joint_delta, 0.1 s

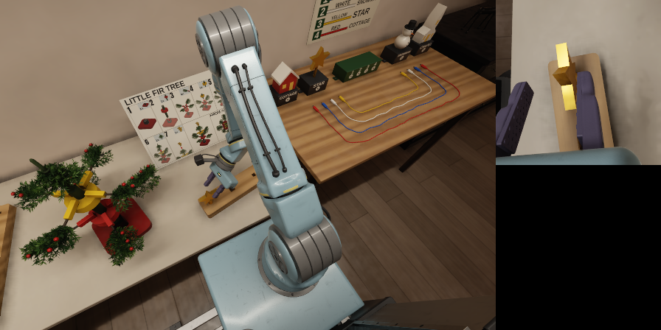R joints 0 49 -7 133 -85 -60 -168, 395 101 130, -11 71 -69, 99 16 0, 44. Torso joints 535. Base. Camera 3 152 810, 49 -25 -83, -46 -89 0

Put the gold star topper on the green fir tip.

R468542480502561483451500 T502 B500500500
